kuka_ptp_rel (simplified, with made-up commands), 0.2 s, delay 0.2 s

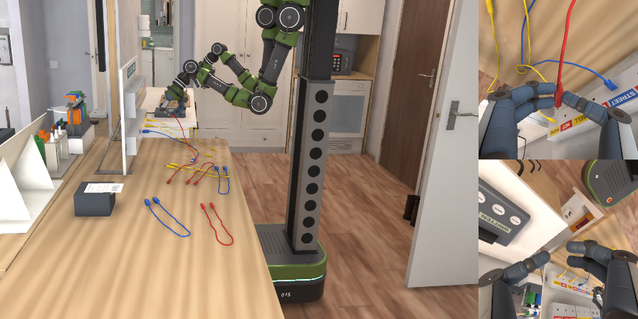R joints 34 -5 136 11 -88 -163, 423 -369 1033, 21 26 -94, -76 65 1, 21, tips 0 -20 130, 12 19 131, -12 19 131. L joints -19 10 107 -25 -82 -126, 574 77 971, 14 -19 -97, 82 57 0, 6, tips 0 12 129, 12 -11 130, -12 -11 130. Torso joints 687. Base. Camera 540 2080 1429, -14 -94 -31, -99 13 5

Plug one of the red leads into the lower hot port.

R: PTP_REL {A1 -0.05, A2 0.01, A3 0.00, A4 -0.04, A5 0.00, A6 0.03}
R: GRIP(21.3)
L: GRIP(0.0)
SET_base({forward 0.1, left -31.4, turn_left 0.03})
